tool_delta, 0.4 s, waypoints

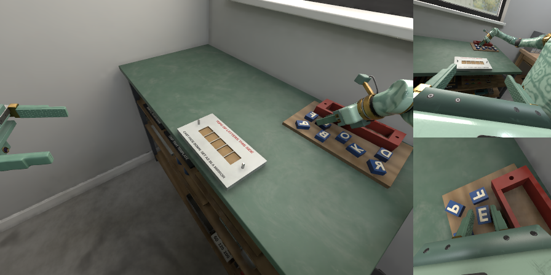R 409 394 466, -28 78 55, 89 0 45, 37. L -276 220 226, 93 21 30, 30 2 -95, 110. Base. Camera 434, 0 72 69, 100 0 0

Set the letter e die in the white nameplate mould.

R498500503500500500500 L500500500 B500500500
